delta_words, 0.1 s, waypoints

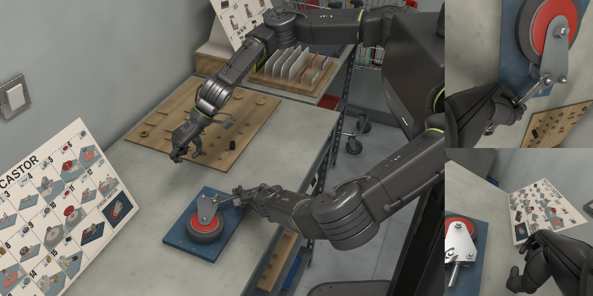R -95 797 984, 0 100 0, -88 0 -48, 15, tips 14 20 91, 14 59 91, 5 36 62, -9 34 56, -18 33 50. L 42 874 956, -39 0 92, 0 -100 0, 0, tips 14 -46 100, 21 -47 104, 4 -39 102, -9 -36 47, -18 -35 43. Base. Camera 938, 0 61 79, 100 0 0

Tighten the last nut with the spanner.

R near 1 tipaway 0 open 1t499500500i500500500m500500499r500500500l500500500 L right 3 near 7 cw 2t502485491i497511495m500507496r500500500l500500500 B500500500
